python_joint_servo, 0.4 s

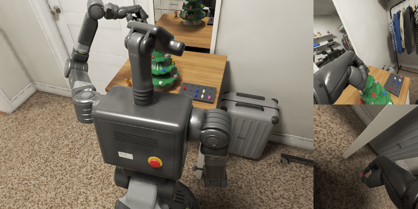R joints 8 7 -10 39 -22 -12 30, 306 -272 272, -17 -13 -98, 98 -1 -17, 0, tips 16 36 124, 16 58 126, 7 45 63, -10 43 56, -22 42 51. L joints 86 43 -25 106 95 -79 24, 472 129 1176, 9 -58 -81, -69 55 -47, 0, tips 21 -44 80, 17 -48 125, 6 -44 74, -10 -40 66, -22 -39 60. Torso joints 189. Base. Camera -392 -195 1596, 67 24 -70, 27 -96 -7
right.servo_j([0.139, 0.127, -0.176, 0.674, -0.379, -0.206, 0.522])
right.gripper.move(0.000)
right.move_thumb(0.016, 0.036, 0.124)
right.move_index(0.016, 0.058, 0.126)
right.move_middle(0.007, 0.045, 0.063)
right.move_ring(-0.010, 0.043, 0.056)
right.move_little(-0.022, 0.042, 0.051)
left.servo_j([1.509, 0.746, -0.428, 1.853, 1.652, -1.371, 0.417])
left.gripper.move(0.000)
left.move_thumb(0.021, -0.044, 0.080)
left.move_index(0.017, -0.048, 0.125)
left.move_middle(0.006, -0.044, 0.074)
left.move_ring(-0.010, -0.040, 0.066)
left.move_little(-0.022, -0.039, 0.060)
torso.move(0.189)
base.move(0.000, 0.000, 0.000)

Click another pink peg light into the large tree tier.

right.servo_j([0.140, 0.129, -0.179, 0.672, -0.374, -0.202, 0.522])
right.move_thumb(0.017, 0.045, 0.121)
right.move_index(0.018, 0.048, 0.123)
right.move_middle(0.006, 0.045, 0.063)
right.move_ring(-0.010, 0.044, 0.055)
right.move_little(-0.021, 0.042, 0.051)
left.servo_j([1.514, 0.742, -0.432, 1.858, 1.647, -1.371, 0.425])
left.move_index(0.016, -0.048, 0.125)
left.move_middle(0.006, -0.043, 0.074)
left.move_ring(-0.010, -0.040, 0.067)
base.move(0.030, 0.061, -0.109)
